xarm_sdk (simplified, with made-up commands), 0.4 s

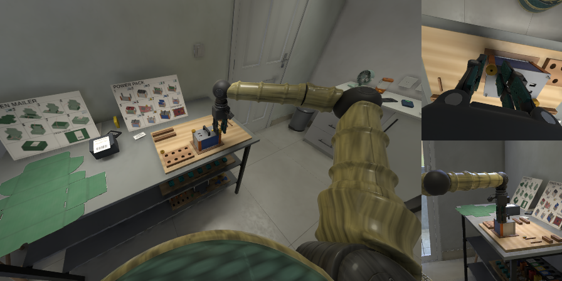R 722 -249 126, 0 0 -100, -10 100 0, 32. Camera 130 -24 618, 71 -21 -67, -28 -96 0
arm.set_servo_cartesian([722.2, -249.1, 125.9, 179.9, -0.2, -174.3])
arm.set_gripper_position(247)

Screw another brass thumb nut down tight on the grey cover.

arm.set_servo_cartesian([721.8, -248.8, 126.0, 179.8, -0.1, -142.5])
